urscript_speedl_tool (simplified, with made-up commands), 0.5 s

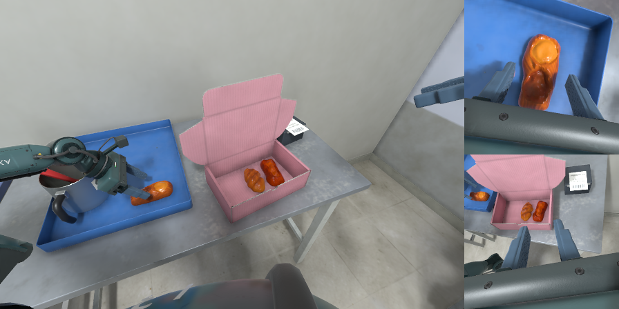R 330 156 316, -51 65 57, 75 1 66, 34. L -265 473 381, 52 83 22, 39 0 -92, 71. Base. Camera 531, 0 68 74, 100 0 0

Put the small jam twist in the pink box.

right: speedl(in_tool([0.000, 0.000, 0.000, 0.00, 0.00, 0.00]), a=5)
right: rq_move(176)
left: speedl(in_tool([-0.003, 0.001, 0.060, 0.00, 0.00, -0.01]), a=5)
left: rq_move(105)
set_base([0.000, 0.000, 0.000])
